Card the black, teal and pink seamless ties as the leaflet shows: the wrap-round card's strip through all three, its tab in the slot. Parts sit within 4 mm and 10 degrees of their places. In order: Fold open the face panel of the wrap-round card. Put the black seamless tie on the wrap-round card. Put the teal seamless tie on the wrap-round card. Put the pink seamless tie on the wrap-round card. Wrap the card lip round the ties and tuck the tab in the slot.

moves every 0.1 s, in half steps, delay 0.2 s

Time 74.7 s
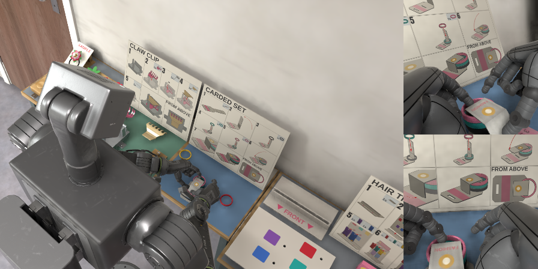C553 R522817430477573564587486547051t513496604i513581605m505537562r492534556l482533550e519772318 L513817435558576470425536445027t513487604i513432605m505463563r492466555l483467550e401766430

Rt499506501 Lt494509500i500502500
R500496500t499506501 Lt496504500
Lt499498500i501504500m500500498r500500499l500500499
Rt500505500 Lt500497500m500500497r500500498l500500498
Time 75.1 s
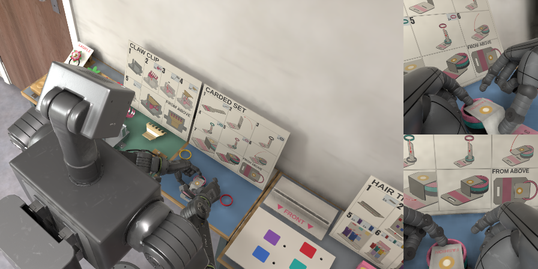C553 R523817431477573564587486547050t512497604i513581605m505537562r492534556l482533550e519772319 L513817435558576470425536445028t513488605i512431605m505463563r492466555l483467550e401766430

hold
Lm500500497r500500498l500500498
Rt501503500
Lt499501500i500502500m500500499
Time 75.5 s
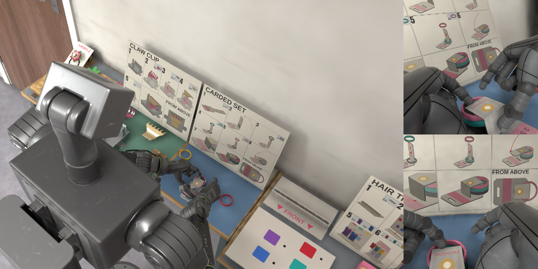C553 R523816431478573564587486547047t511500604i513581605m505537562r492534556l482533550e519772318 L512817435558576470425536445025t514485605i513432605m505463560r492466554l482467548e401766430

R499500497t502502501 Lt498502500
R499502497t502501501 Lt498503500m500500501l500500501
R498506495 Li499500500r499500501
R498506495t501500500 Lt498501500i499502500m500500502
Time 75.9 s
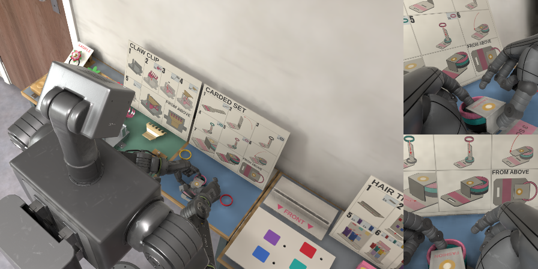C553 R523816431478573564587486547046t512500604i513581605m505537562r492534556l482533550e519772318 L513817435558576470425536445023t514484605i513433605m505463558r492466553l482467547e401766430

R496506494t501499500 Li500502500
R496506494 Lt498503500
R496504494t500498500 Li500501500r500500501l500500501
hold
